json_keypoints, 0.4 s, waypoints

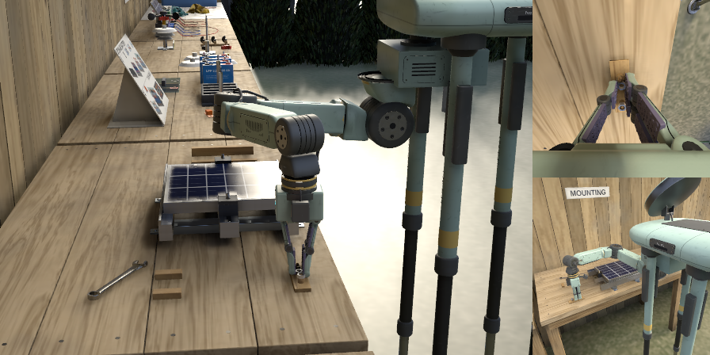R 483 415 28, 0 0 -100, -100 7 0, 12. Base. Camera 653 1662 599, -8 -95 -31, -100 9 -1
{"arm": {"points": [483.4, 414.0, 148.2, 499.2, 413.4, 28.2, 467.6, 415.8, 28.3]}, "base": [0.0, 0.0, 0.000]}

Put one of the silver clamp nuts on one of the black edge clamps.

{"arm": {"points": [491.1, 401.3, 226.9, 501.3, 400.7, 106.9, 481.0, 403.4, 107.0]}, "base": [0.0, -0.1, 0.000]}
